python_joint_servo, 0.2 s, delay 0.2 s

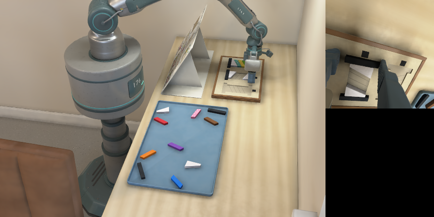R joints -29 65 74 -12 43 -152, 612 288 812, 3 -15 -99, 19 -97 15, 87. Torso joints 263. Base. Camera 958 -1368 1992, -35 70 -63, 91 41 -5
arm.servo_j([-0.514, 1.143, 1.300, -0.209, 0.755, -2.660])
arm.gripper.move(0.087)
torso.move(0.263)
base.move(0.000, 0.000, 0.000)

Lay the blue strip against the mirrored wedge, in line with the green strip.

arm.servo_j([-0.507, 1.089, 1.337, -0.209, 0.769, -2.661])
arm.gripper.move(0.090)
